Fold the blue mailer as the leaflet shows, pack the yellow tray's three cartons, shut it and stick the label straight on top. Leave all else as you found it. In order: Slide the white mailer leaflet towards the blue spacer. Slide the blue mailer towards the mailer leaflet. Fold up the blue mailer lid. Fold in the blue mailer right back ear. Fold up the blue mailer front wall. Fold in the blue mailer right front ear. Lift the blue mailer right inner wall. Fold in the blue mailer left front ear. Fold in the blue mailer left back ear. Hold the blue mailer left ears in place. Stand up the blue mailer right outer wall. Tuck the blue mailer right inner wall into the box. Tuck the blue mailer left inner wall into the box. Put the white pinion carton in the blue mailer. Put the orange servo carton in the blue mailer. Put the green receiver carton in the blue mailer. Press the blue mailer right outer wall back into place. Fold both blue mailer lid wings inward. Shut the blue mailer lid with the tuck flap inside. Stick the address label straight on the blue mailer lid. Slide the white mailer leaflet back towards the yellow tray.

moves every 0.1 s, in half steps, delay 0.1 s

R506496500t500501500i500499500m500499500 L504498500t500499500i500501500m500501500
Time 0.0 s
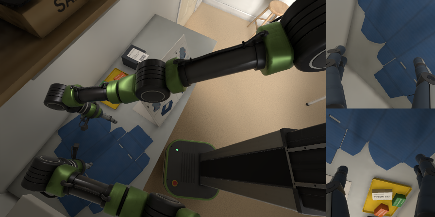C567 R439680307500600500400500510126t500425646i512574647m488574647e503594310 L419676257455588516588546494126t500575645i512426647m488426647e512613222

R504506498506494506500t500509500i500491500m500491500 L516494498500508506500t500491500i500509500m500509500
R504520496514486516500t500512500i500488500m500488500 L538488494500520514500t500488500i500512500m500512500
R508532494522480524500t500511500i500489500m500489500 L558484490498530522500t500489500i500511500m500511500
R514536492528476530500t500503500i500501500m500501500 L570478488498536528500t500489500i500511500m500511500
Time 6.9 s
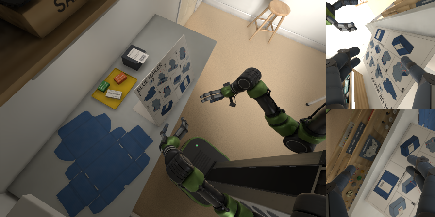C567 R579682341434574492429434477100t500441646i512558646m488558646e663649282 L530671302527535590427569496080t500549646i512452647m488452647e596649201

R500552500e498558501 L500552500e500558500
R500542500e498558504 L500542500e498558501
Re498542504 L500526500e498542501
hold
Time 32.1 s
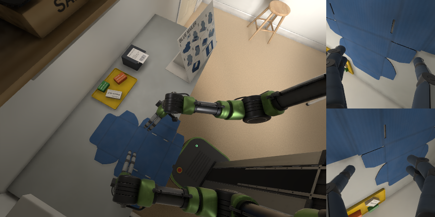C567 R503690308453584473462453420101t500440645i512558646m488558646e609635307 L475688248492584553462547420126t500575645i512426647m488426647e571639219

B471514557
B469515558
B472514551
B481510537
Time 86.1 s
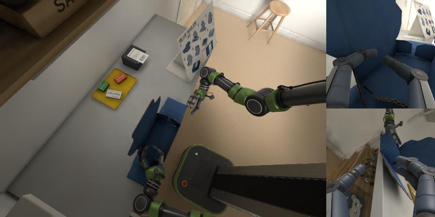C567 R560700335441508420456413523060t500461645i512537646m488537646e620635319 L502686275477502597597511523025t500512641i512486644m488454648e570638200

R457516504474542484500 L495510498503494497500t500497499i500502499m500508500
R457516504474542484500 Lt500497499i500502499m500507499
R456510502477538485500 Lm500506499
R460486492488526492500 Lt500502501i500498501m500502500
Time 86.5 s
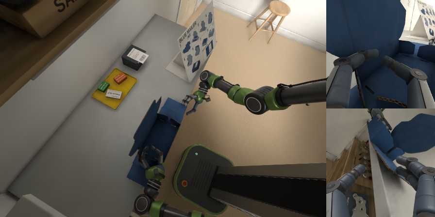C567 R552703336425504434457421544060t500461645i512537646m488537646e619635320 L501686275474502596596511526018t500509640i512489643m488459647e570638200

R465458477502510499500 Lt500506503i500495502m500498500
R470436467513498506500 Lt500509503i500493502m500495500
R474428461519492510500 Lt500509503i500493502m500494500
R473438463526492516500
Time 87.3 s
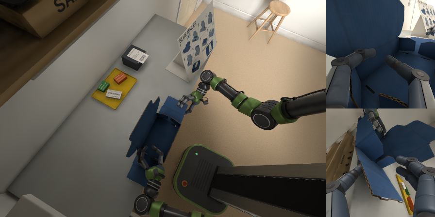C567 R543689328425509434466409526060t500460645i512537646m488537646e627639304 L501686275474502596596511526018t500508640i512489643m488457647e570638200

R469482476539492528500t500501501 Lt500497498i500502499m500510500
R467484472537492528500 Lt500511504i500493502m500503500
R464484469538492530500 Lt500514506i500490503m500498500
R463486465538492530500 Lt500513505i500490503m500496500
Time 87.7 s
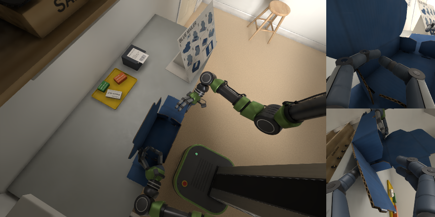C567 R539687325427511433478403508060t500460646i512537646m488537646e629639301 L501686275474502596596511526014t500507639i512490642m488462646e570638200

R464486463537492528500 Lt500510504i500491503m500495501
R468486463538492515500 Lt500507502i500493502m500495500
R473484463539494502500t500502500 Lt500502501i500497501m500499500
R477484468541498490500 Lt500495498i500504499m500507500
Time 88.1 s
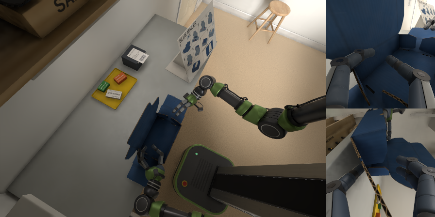C567 R533684319429518432490402484060t500460646i512537646m488537646e633639296 L501686275474503596596511526036t500520644i512480645m488453646e570638200

R481486469543500483500 Lt500487495i500511497m500515500
R483490474544500481500t500502499 Lt500482492i500514495m500520499
R486494475543500479500 Lt500488494i500510496m500516498
R485498478543500479500 Lt500499499i500501499m500508499
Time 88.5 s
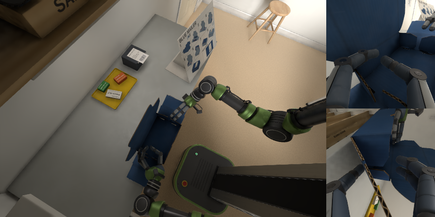C567 R531683315431537438483408464060t500460646i512538646m488537646e636639293 L501686275474503596596511526012t500506638i512491642m488463646e570638200

R486500480543500479500 Lt500510505i500493503m500498501
R486504482543500479500t500503500 Lt500513506i500490503m500493501
R488508481543500479500 Lt500512505i500490503m500492501
R489512483543500479500 Lt500509503i500492502m500493500
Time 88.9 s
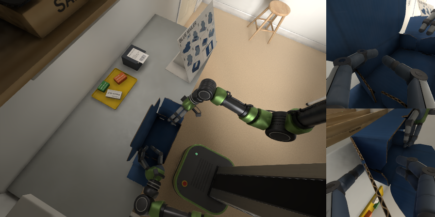C567 R530684312437558449473422444060t500460645i512538646m488537646e637639293 L501686275474502596596511526023t500513642i512485644m488461646e570638200

R490512485541502479500t500503500 Lt500507502
R493510488531502486500 Lt500501500i500499500m500501500
R495506493 Lt500493497i500505498m500507500
Lt500485493i500512496m500515499
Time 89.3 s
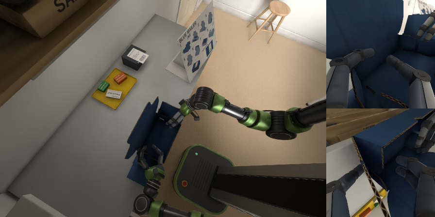C567 R529686310443573463465437430059t500461645i512538646m488537646e637639294 L501686275474502597596511526035t500519644i512480645m488455646e570638200

Lt500483493i500514496m500517499
Lt500490496i500509497m500513499
Lt500502501i500500501m500503500
Lt500510505i500493503m500495501
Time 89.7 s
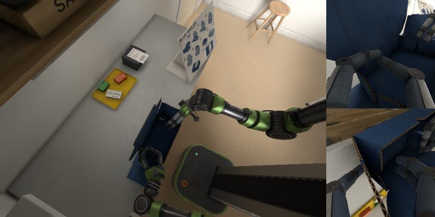C567 R528686310443574464465439429059t500461645i512538646m488537646e636639294 L501686275474502596596511526007t500504637i512492641m488467646e570638200

R499502498501500497500 Lt500514506i500489504m500491501
R498508494512500493500 Lt500513505i500490503m500491501
R494514491523500487500t500502501 Lt500510503i500492502m500493500
R494514491523500489500 Li500495501m500495500
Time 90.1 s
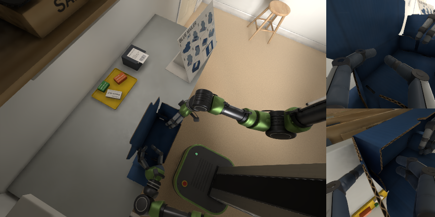C567 R528687310445576466464442427059t500461645i512538646m488537646e636639294 L501686275474502597596511526031t500517643i512482645m488457647e570638200

Lt500501500i500499500m500500501
Rt500501500 Lt500493497i500505498m500507500
Lt500485494i500512496m500514499
Lt500482492i500514495m500518498
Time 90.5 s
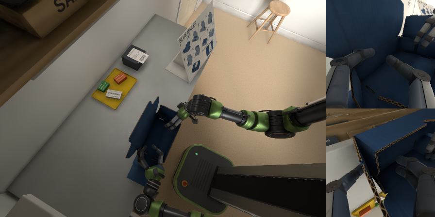C567 R528688309448581473462450423059t500462646i512538646m488537646e635639295 L501686275474502597596511525031t500517643i512482645m488457647e570638200

Lt500489495i500510497m500513499
Rt500500499 Lt500501501i500500501m500503500
R500500500 Lt500510505i500493503m500495501
Lt500512506i500491503m500492501
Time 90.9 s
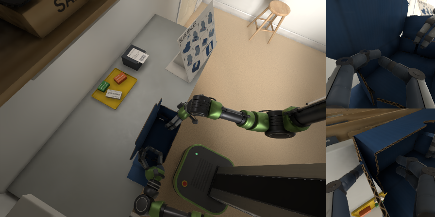C567 R528688309448581473462450423059t500461646i512538646m488537646e635639295 L501686275474502596596511526009t500506638i512491642m488467646e570638200

R505500507493500503500 Lt500512505i500491503m500491501
R510498515478500509500 Lt500509503i500492502m500493501
R516496524465500514500 Lt500507502i500494501m500494500
R520494529458500519500
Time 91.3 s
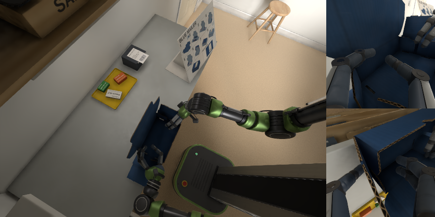C567 R528688310446578468463444426059t500461645i512538646m488537646e635639295 L501686275474502597596511526033t500519644i512481646m488457647e570638200

R522492534456500519500t500499500 Lt500499499i500501499m500502500
R526490539455500522500 L507510502t500491496i500507498m500509500
R531488546455500522500 L508510503504502499500t500483492i500514495m500517499
R536486553455500522500 Lt500483492i500514495m500517498
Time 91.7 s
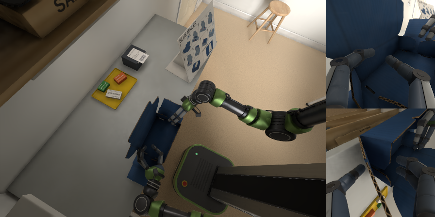C567 R532686316438560449471423444060t500461645i512538646m488537646e637639293 L501686275474502597596511525023t500513641i512485644m488459646e570638200

R541482559455500522500 L509512505503504497500t500491496i500508497m500512499
R543480565455500522500 Lt500503502i500498501m500501500
R550474573459500521500 L507512506501504497500t500511506i500492504m500494502
R557468585462500517500 L507514506501504497500t500513506i500490504m500491501
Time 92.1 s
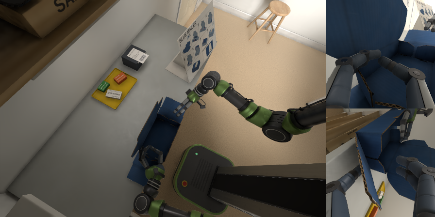C567 R538684324433541439479410462060t500460645i512538646m488537646e635639293 L501686276475502597596511524010t500506638i512491642m488467646e570638200

R558472580468504511500 Lt500512505i500491503m500491501
R551484568469508504500 Lt500509503i500493502m500493500
R536506542469510493500 Lt500507502i500494501m500495500
R520522518466512485500 Lt500497500i500504500m500498500
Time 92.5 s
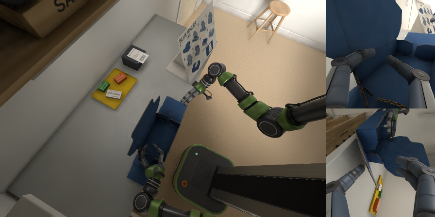C567 R547680336429525434484403482060t500460645i512538646m488537646e631639299 L502686277477503597597512523035t500520644i512480646m488455647e569638200

R510530503463510482500 Lt500483497i500514498m500504500
R504526500457506485500 Lt500476493i500520496m500511500
R505520502454502486500 Lt500478492i500518495m500514499
R505516507453500489500 Lt500500499i500497499m500508500
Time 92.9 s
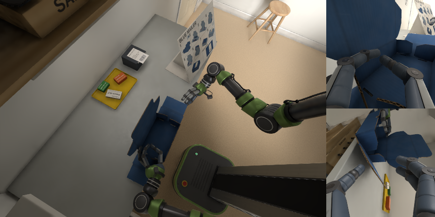C567 R548683337428518433476403500060t500460645i512538646m488537646e629639302 L502686277477503597597512523010t500503641i512494644m488458646e569638200

R506516509453500489500 Lt500515503i500489501m500503500
R503520507453500489500 L504512500504502494500t500518504i500487502m500499500
R501532504456502485500 Lt500515503i500489502m500498500
R499550498459508478500 Lt500510502i500492501m500497500
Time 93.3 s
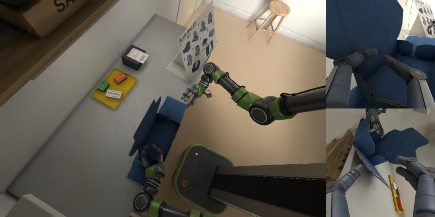C567 R549686338428504430470408525060t500460645i512538646m488537646e624638310 L502686277477503597597512523025t500514643i512484645m488461646e569638200

R494570491463512472500 Lt500507502i500495501m500497501
R490586487467514466500 Lt500502501i500498501m500500501
R490578487476512471500 L504514499t500495498i500504499m500505500
R494552491486508480500 Lt500487495i500510497m500513499
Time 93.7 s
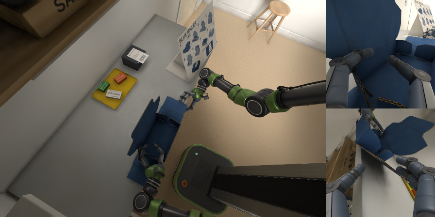C567 R548696337425501434460420545060t500460645i512538646m488538646e620636318 L502686277477503597597512522037t500521644i512478646m488457647e569638200

R498526494 Lt500483492i500514495m500517498
Lt500489495i500510496m500514498
Lt500499500i500501500m500505500
Lt500509505i500494503m500497501
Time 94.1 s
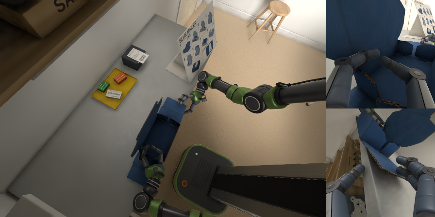C567 R548701336423503436456425549060t500460645i512538646m488538646e617634322 L502686277477502597597512522009t500505638i512491641m488468645e569638200

Lt500512505i500491503m500494501
Lt500511504i500492503m500493501
Lt500509503i500493502m500493501
R499498498 Lt500507502i500495501m500495500
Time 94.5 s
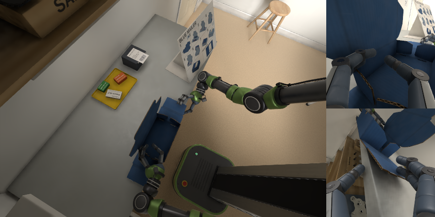C567 R548701336423503436456425549060t500460645i512538646m488538646e617634322 L502686277477502597597512522028t500517643i512482645m488462646e569638200

Lt500504501
Lt500498499i500501500m500502500
Lt500492497i500506498m500508500
Lt500485494i500511496m500514499
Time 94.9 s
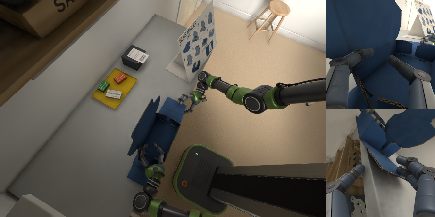C567 R547701336423503436456425549060t500460645i512538646m488538646e618634321 L502686277477503597597512522032t500518643i512481645m488458646e569638200

Lt500487494i500511496m500514498
Lt500494497i500505498m500508499
Lt500505503i500497502m500499501
Lt500510505i500493503m500495501
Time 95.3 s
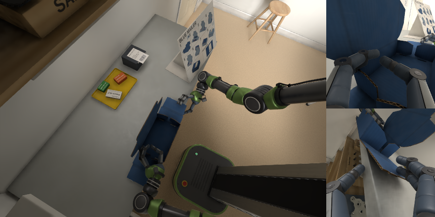C567 R547701336423503436456425549060t500460645i512538646m488538646e618634321 L502686277477502597597512522013t500508639i512489642m488467645e569638200

Lt500511505i500492503m500493501
Lt500509503i500493502m500494501
Lt500507501i500494501m500495500
Lt500505501m500496500
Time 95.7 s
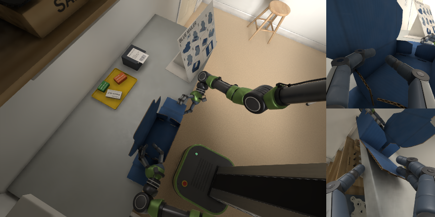C567 R548701336423503436456425549060t500460645i512538646m488538646e618634321 L502686277477502597597512522031t500519644i512481645m488460647e569638200

Lt500502500i500498500m500499500
Lt500496499i500503499m500504500
Lt500488495i500510497m500511499
R505500507 Lt500480492i500516495m500519498
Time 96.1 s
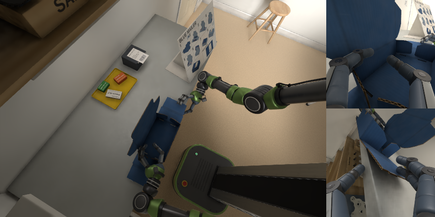C567 R548701336423503436456425549060t500460645i512538646m488538646e618634321 L502686277477503597597512522033t500519644i512480645m488458646e569638201

R513500521 Lt500486494i500512496m500515498
R523500536500502500500 Lt500497499i500503499m500506500
R527500545 Lt500509504i500494502m500497501
R526506544 Lt500513506i500490504m500493502
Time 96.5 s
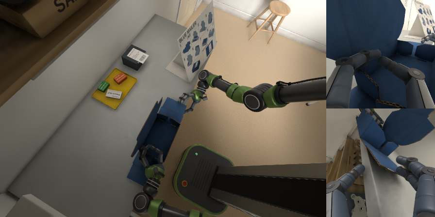C567 R550701341423503437457425550060t500460645i512538646m488538646e617633325 L502686277477502597597512522011t500507639i512490642m488468646e569638200

R519520531 Lt500512505i500490503m500492501
R510526520 Lt500509503i500492502m500493500
R504522509 Lt500507502i500494501m500495500
Lt500505501i500496501m500496500
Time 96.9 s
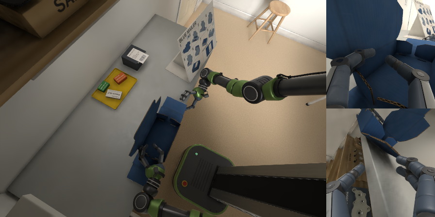C567 R553704345423502437457425550060t500460645i512538646m488538646e615629333 L502686277477503597597512522033t500519644i512480645m488460646e569638200

Lt500501500i500500501m500500501
Lt500494498i500505499m500505500
Lt500487495i500510497m500512499
Lt500485494i500512496m500515499
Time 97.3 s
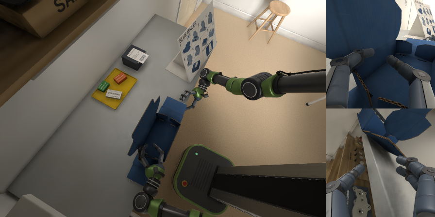C567 R553705345423503437457425550060t500460645i512538646m488538646e614629334 L502686277477503597597512522031t500518643i512481645m488459647e569638200

Lt500492497i500507498m500509499
R499500498 Lt500502501i500499500m500501500
Lt500509504i500493502m500496500
Lt500511504i500492503m500494501
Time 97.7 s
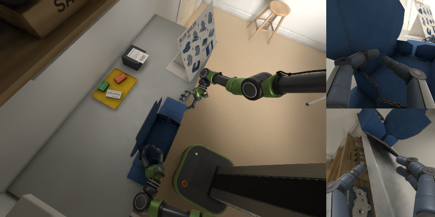C567 R553705345423503437457425550060t500460645i512538646m488538646e614629334 L502686277477502597597512522018t500511641i512487643m488465646e569638200

Lt500509503i500493502m500494501
Lt500507502i500495502m500495501
Lt500505501i500496501m500496500
Lt500501500i500499500m500499500
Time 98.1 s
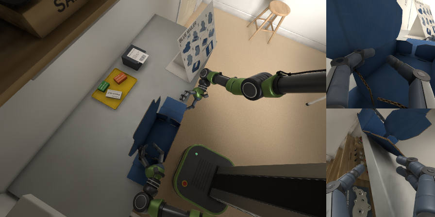C567 R553705345423503437457425550060t500460645i512538646m488538646e614629334 L502686277477503597597512522034t500520644i512480646m488459647e569638200

Lt500496499i500503499m500504500
Lt500490496i500508497m500509499
R501502497502500499500 Lt500487495i500511497m500513499
R504512494512500502500 Lt500492497i500507498m500509499
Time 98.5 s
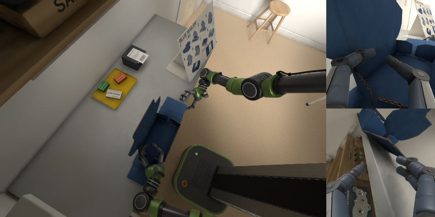C567 R553705345423503437457425550060t500460645i512538646m488538646e614629334 L502686277477503597597512522021t500512641i512486644m488464646e569638200

R507522486521500505500 Lt500500501i500500501m500502500
R500520474521500505500 Lt500507503i500494502m500497501
R492514462 Lt500510504i500492502m500495501
R481504456 Lt500509503i500493502m500494501
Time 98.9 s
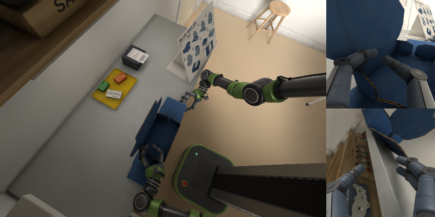C567 R553708342423507437458420542060t500460645i512538646m488538646e617633326 L502686277477502597597512522024t500515643i512484645m488463647e569638200

R475498454 Lt500507502i500494501m500495500
R474480461498498501500 Lt500505501m500495500
R477460468496498500500 Lt500502500i500498500m500498500
R477442475496496501500 Lt500497499i500503499m500503500
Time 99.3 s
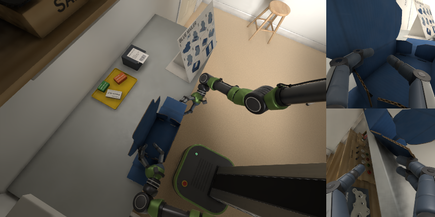C567 R549706336423507437458419542060t500460645i512538646m488538646e619635319 L502686277477503597597512522037t500521644i512478646m488458647e569638200

R475432475499494503500 Lt500490497i500508498m500509500
R474432472501492504500 Lt500484493i500513495m500515498
R473434470505492507500 Lt500487494i500510496
R471446471513492512500i500501500 Lt500496498i500503499m500507499
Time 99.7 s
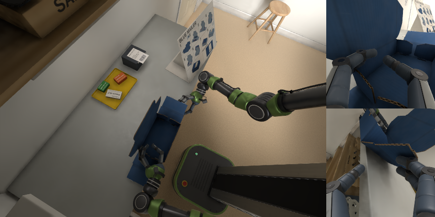C567 R546697332425507434457419540060t500460645i512537646m488538646e621637314 L502686277477503597597512522017t500510640i512487643m488465646e569638200

R473458474524492518500 Lt500507503i500495502m500497501
R472470479533492524500 Lt500511505i500492503m500493501
R473476481537492528500 Lt500511504i500492503m500492501
R473480481539492528500 Lt500509503i500493502m500493501
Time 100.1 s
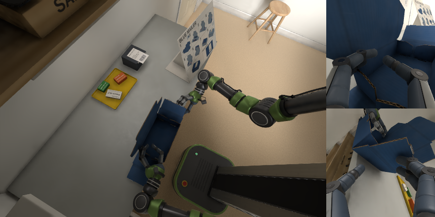C567 R542690329427508432464411528060t500460645i512537646m488538646e624638308 L502686277477502597597512522023t500514642i512484644m488464646e569638200

R470480479540492530500 Lt500507502i500495502m500494501
R468482474538492530500 Lt500503501i500498501m500498501
R464482469538492530500 Lt500497499i500502499m500503500
R462484463537492533500 Lt500490496i500508497m500509499
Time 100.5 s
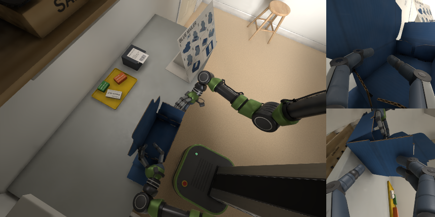C567 R537687325429511431478403507061t500460645i512538646m488538646e626639303 L502686277477503597597512522036t500521644i512479646m488458647e569638200

R462484463536492531500 Lt500485494i500511496m500513498
R471488471527494524500 Lt500490496m500510499
Ri500501501 Lt500499500i500502500m500504500
R493498492507498506500 Lt500507503i500495502m500497501
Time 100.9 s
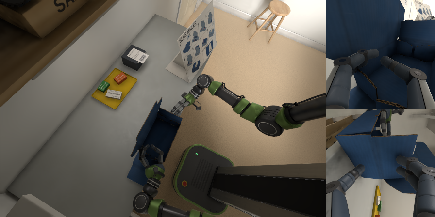C567 R532685320430513430493401489061t500460645i512538646m488538646e629639299 L502686277477502597597512522013t500508639i512489642m488467646e569638200

Lt500510504i500492503m500494501
Lt500510503i500492502m500493500
Lt500508502i500494501m500493500
Lt500506502i500495501m500494500
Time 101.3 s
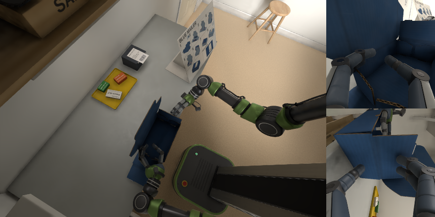C567 R532685320430513430495401488061t500460645i512538647m488538646e629639299 L502686277477502597597512522029t500518643i512481645m488462646e569638200

Lt500501501i500499501m500498501
Lt500495498i500504499m500504500
Lt500487495i500510497m500511499
R498498494506500498500i500500499 Lt500486494i500512496m500514499
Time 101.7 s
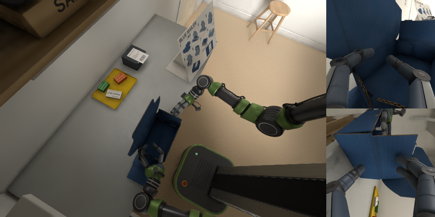C567 R532685320430513430495401488061t500460645i512538647m488538646e629639299 L502686277477503597597512522031t500518643i512481645m488459646e569638201

R495494487518500491500 Lt500492497i500507498m500509499
R491490478531500486500 Lt500502501i500499500m500502500
R492490473538500481500 Lt500509504i500494502m500495501
R489490472542500481500 Lt500511504i500491502m500493501
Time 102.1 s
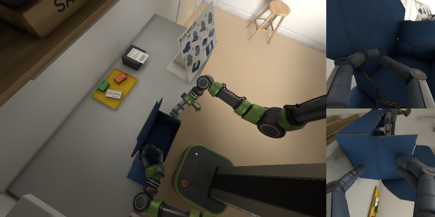C567 R531684318431522431490403478061t500460645i512538646m488538646e631639297 L502686277477502597597512522015t500510640i512488643m488467645e569638200

R489492477544500481500 Lt500510503i500492502m500492501
R489494477544500481500 Lt500507502i500494502m500493501
R487498479544500481500i500501501
R487500479544500481500i500502501 Lt500499500i500501500m500499500
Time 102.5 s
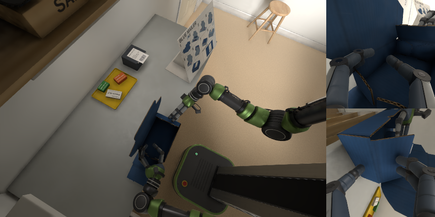C567 R530684315434544439480412457060t500460645i512537646m488538646e634639294 L502686277477503597597512522033t500520644i512479645m488460647e569638200

R487504479546500480500 Lt500493498i500505499m500505500
R488506481546500480500 Lt500488495i500510497m500510499
R490510480546500480500 Lt500491496i500508497m500508499
R491514482544500481500 Lt500498499i500503499m500504500
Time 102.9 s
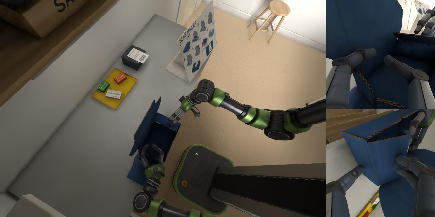C567 R528685312440564452472427438061t500460645i512538646m488538646e636639294 L502686277477503597597512522021t500512641i512485644m488464646e569638200

R491518482544500481500 Lt500506502i500496501m500498500
R492518484540502482500 Lt500509504i500493503m500495501
R494514490 Lt500509503i500493502m500494500
Lt500507502i500494501m500494500
